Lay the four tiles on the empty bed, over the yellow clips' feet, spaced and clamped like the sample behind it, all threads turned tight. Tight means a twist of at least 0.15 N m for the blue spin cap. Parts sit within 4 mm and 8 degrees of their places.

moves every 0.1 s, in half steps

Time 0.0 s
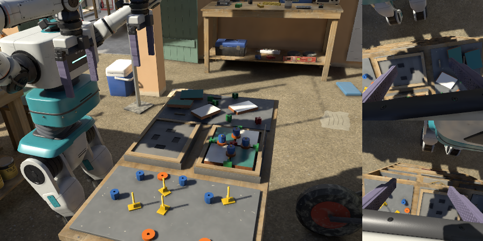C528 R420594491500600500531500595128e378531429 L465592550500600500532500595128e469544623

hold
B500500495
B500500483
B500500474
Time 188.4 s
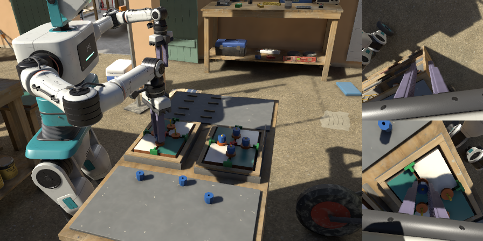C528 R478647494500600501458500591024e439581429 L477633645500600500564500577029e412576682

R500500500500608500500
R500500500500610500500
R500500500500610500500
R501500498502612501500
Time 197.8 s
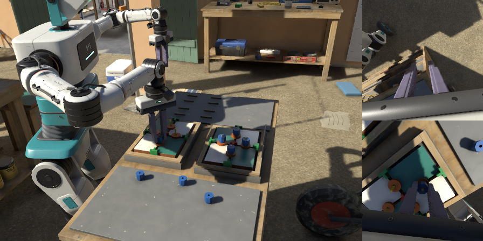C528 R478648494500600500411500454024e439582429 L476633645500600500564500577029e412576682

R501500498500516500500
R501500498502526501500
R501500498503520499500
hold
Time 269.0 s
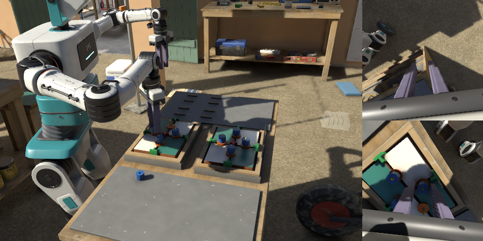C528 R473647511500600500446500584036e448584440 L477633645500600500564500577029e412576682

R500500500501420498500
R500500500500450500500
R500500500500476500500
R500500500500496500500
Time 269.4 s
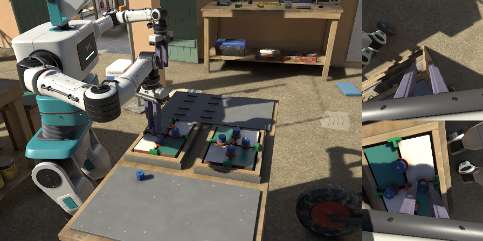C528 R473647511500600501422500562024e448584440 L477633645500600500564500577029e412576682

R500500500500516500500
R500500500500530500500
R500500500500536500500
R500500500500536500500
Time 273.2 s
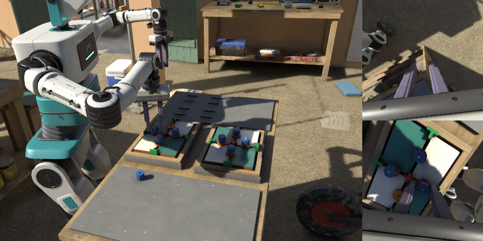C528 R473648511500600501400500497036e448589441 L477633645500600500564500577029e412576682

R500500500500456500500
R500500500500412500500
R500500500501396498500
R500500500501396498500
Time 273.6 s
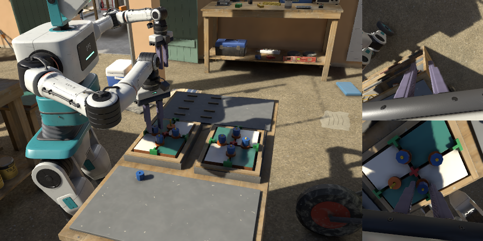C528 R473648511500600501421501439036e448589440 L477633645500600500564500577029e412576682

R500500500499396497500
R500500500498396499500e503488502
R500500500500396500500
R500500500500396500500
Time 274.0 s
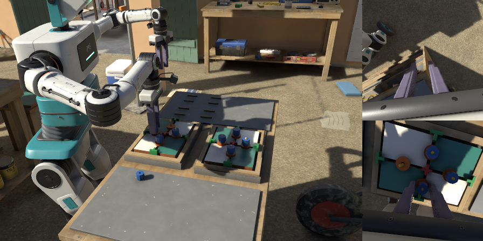C528 R473648511500600501487501401036e448587440 L477633645500600500564500577029e412576682

R500500500501394498500
R500500500501394498500
R500500500500396500500
R500500500500396500500
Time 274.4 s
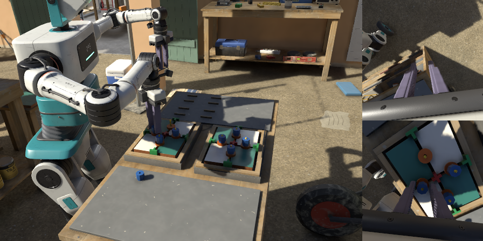C528 R473648511500600501562501421036e448587440 L477633645500600500564500577029e412576682

R500500500501396498500
R500500500501396498500e500490500
R500500500498394499500
R500500500498394499500
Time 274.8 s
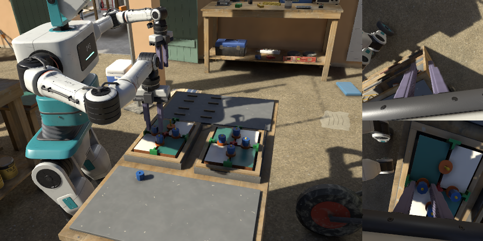C528 R473648511500600501599500489036e448586440 L477633645500600500564500577029e412576682

R500500500500396500500
R500500500500396500500
R500500500501396498500
R500500500501396498500
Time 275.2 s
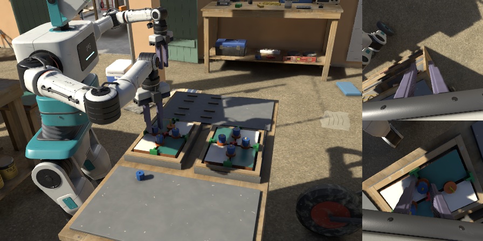C528 R473648511500600501578499563036e448585440 L477633645500600500564500577029e412576682

R500500500500396500500
R500500500498394499500
R500500500498394499500
R500500500500402500464e502488501
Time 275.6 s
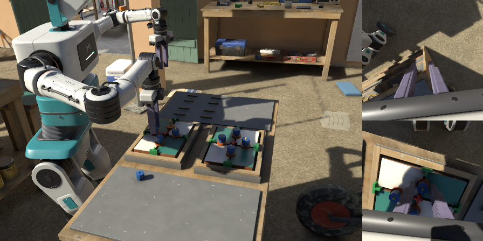C528 R472648511500600501510499599036e448585440 L476633645500600500564500577029e412576682

R500500500500434500500
R500500500500468500500
hold
R500500500500506500500
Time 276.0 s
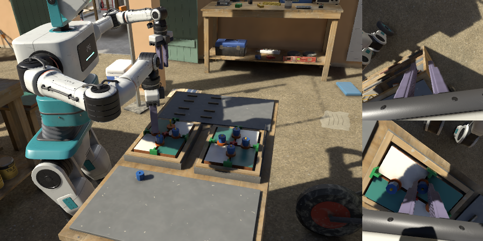C528 R473648511500600501488499599024e448584440 L477633645500600500564500577029e412577682

R500500500500542500500
R500500500500582500500
R500500500500600500500
R500500500500602500500
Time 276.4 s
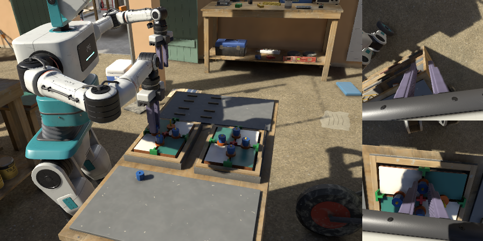C528 R473648511500600501546499589024e448584440 L477633645500600500564500577029e412577682

R500500500502602501500
R502500501502602501500
R502500501502602501500
R502500501500602500500
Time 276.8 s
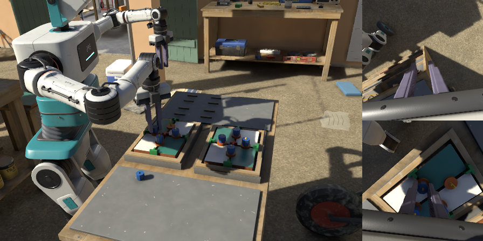C528 R473648511500600501595500531024e448586440 L477633645500600500564500577029e412577682

R500500500500604500500
R502500501500604500500
R502500501500602500500e500498500
R502500501500602500500
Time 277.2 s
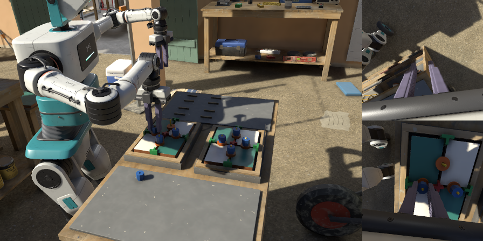C528 R473648511500600500590500456024e448586440 L477633645500600500564500577029e412576682

R500500500501602498500
R500500500501602498500
R500500500502602501500
R502500501502604501500
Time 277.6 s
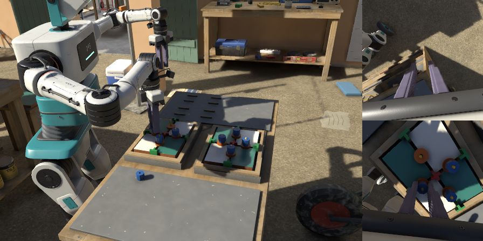C528 R473648511500600501533501406024e448587440 L476633645500600500564500577029e412576682

R502500501500604500500
R502500501500602500500e499498497
R502500501500602500500
R500500500500598500500
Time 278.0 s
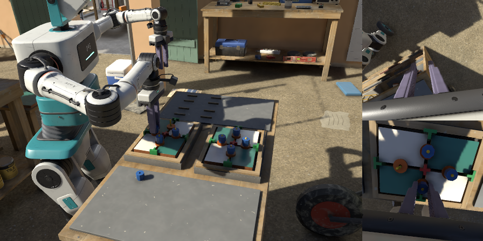C528 R473648511500600500458500409024e448588440 L476633645500600500564500577029e412576682

R500500500500576500500
R500500500500550500500
R501500498501540498500
R501500498503536499500
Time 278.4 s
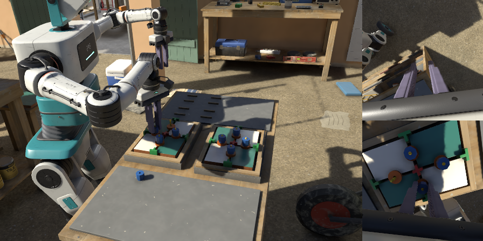C528 R473648511500600500427500432024e448588441 L477633645500600500564500577029e412576682

R501500498501522498500
hold
hold
R501500498501502498512
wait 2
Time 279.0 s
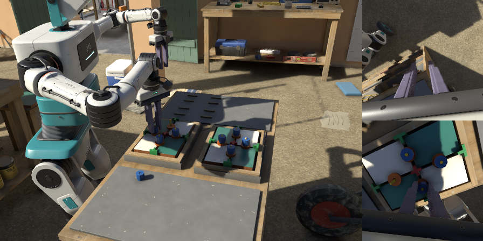C528 R473648511500600500423500436024e448589441 L477633645500600500564500577029e412576682

hold
hold
hold
R499498502
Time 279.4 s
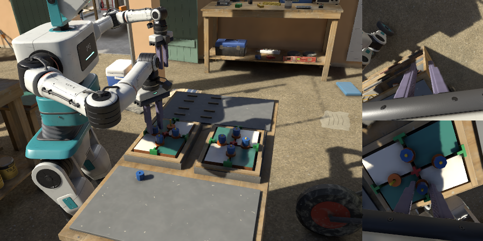C528 R473648511501600501423501437036e448589440 L477633645500600500564500577029e412576682

R499480502
R498460499500498500500
R498456492500486500500
R498464480499472502503
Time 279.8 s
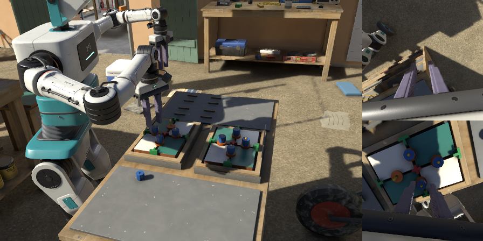C528 R472641510501600501427501431036e448586440 L477633645500600500564500577029e412576682

R493470464499450502500
R493476449500430500500
R491482444500420500500
R490488441500416500500
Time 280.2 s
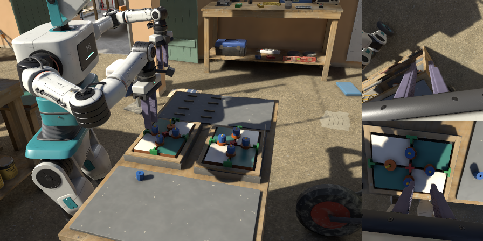C528 R471636499500600501472501404039e442583433 L476633645500600500564500577029e412576682

R489492443500416500500
R489496443500416500500
R491498444498416499500
R491500444498416499500e455492467
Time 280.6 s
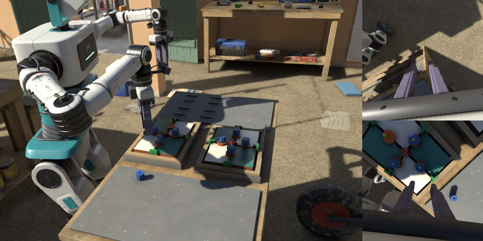C528 R469635488500600501527501404039e432583424 L477633645500600500564500577029e412576682

R492502442499418502500
R490502441499418502500
R489506443500416500500
R491508444500416500500
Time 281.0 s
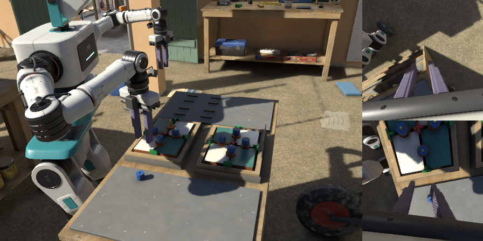C528 R466636474500600501583500444039e421583417 L477633645500600500564500577029e412577682

R491512444500416500500
R490516441498416499500
R490520441498418499500
R492526447500420500500
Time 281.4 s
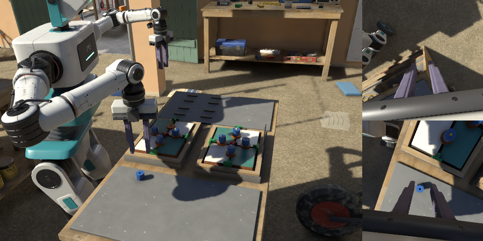C528 R464640461500600500600500503039e410583413 L476633645500600500564500577029e412577682

R492532454500432500500
R495538465500446500500
R496538479500468500500
R498534492500486500500
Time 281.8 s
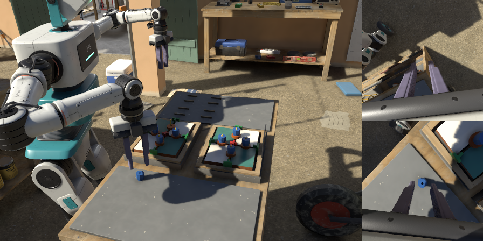C528 R463648455500600501593500536039e403584411 L477633645500600500564500577029e412577682

R499520497
hold
hold
hold
R500520500498500499500
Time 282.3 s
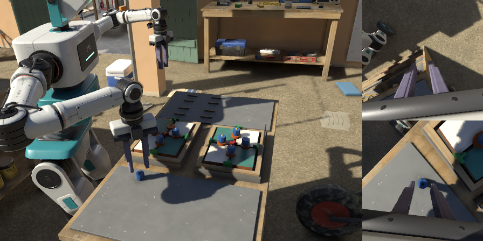C528 R463649455500600501593500537039e402584411 L477633645500600500564500577029e412576682

R500540500
R500538500e502502501
R501524498e502498501
R500514500
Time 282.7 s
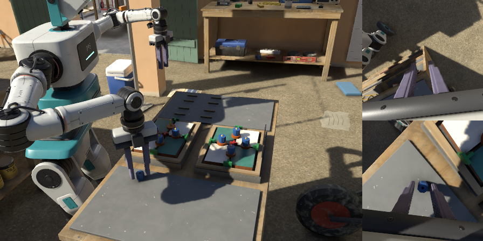C528 R463656454500600500593500537039e402585411 L477633645500600500564500577029e412576682

R500510500
R500506500
hold
hold
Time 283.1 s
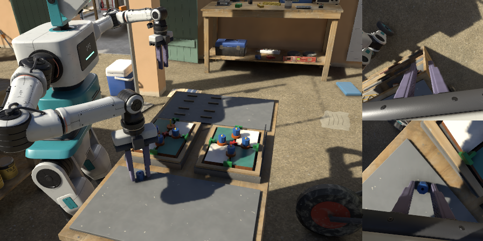C528 R463658454500600500593500537039e402585411 L477633645500600500564500577029e412576682

R500500500500500500461
hold
hold
hold
hold
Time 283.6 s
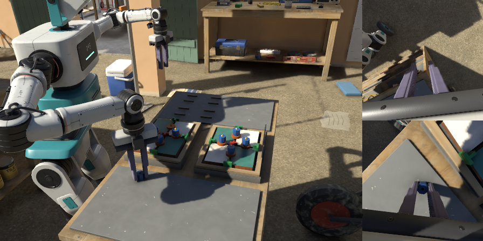C528 R463658454500600500593500537024e402585411 L477633645500600500564500577029e412576682

hold
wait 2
R501476505500496500500
R504450514500488500500
R514434536500470500500
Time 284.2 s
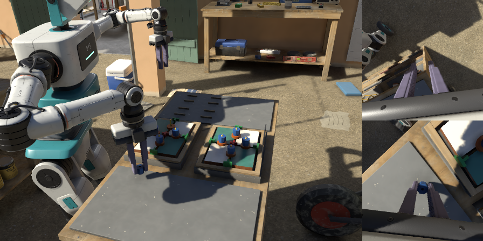C528 R464651457501600500590500543024e403584411 L476633645500600500564500577029e412576682

R521432559500448500500
R529442577499432502500
R534456589499422502500e594498537
R533468594500420500500e594494546
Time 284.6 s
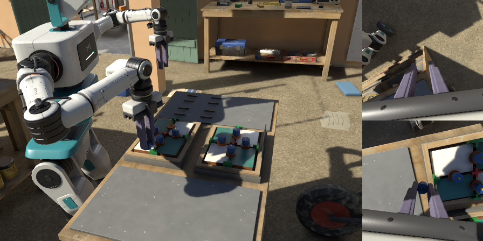C528 R471639474500600499555501583024e420584417 L477633645500600500564500577029e412576682

R533476594501418498500
R533484594503418499500
R533488594500420500500
R533492594500420500500
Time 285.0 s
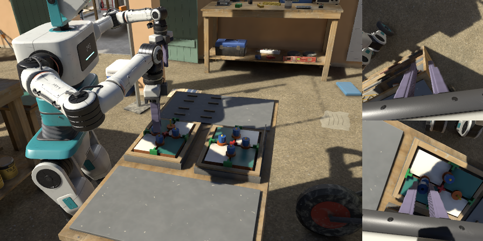C528 R478636495500600500497500600024e439584430 L477633645500600500564500577029e412576682

R533496594501418498500
R533502591503418499500
R532506588503422499500
R527510576501432498500
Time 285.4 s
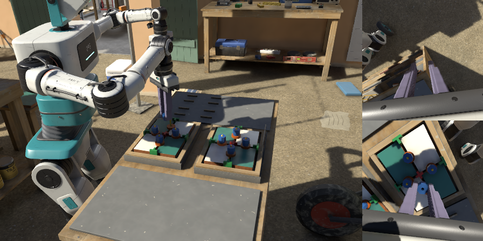C528 R485636515499600500441499581024e452584446 L477633645500600500564500577029e412576682

R522514562501446498500
R513520540501466498500
R507522520501482498500
R503514506
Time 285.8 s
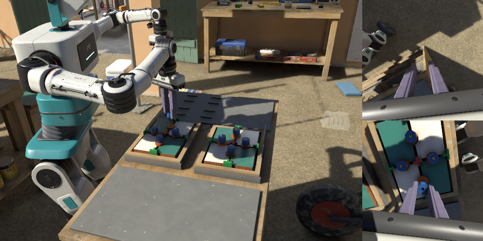C528 R487640522500600500424500565024e457585454 L477633645500600500564500577029e412576682

hold
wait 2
R500502500
R500506500
R500506500
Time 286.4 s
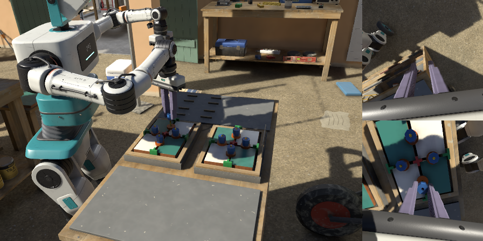C528 R487641522500600501424500565024e457586454 L477633645500600500564500577029e412576682

R500504500
R500506500
R500508500500498500500
R500508500
